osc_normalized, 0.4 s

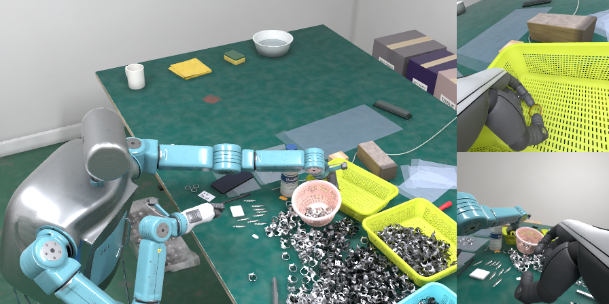R 459 123 162, 0 71 -71, 82 40 40, 21, tips 17 22 107, 17 72 108, 6 43 74. L 767 542 13, 43 -3 -90, 23 -96 15, 8, tips 18 -30 107, 18 -62 108, 6 -45 64. Camera 980 -1091 1311, -29 77 -57, 94 34 -1

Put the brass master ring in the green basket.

[0.000, 0.000, 0.000, 0.000, 0.000, 0.000, 0.57, 0.000, 0.000, 0.000, 0.000, 0.000, 0.000, 0.000, 0.000, 0.000, -0.004, 0.007, -0.024, 0.000, 0.000, 0.000, 0.88, 0.000, 0.000, 0.000, -0.004, -0.014, 0.005, 0.000, 0.000, 0.000]
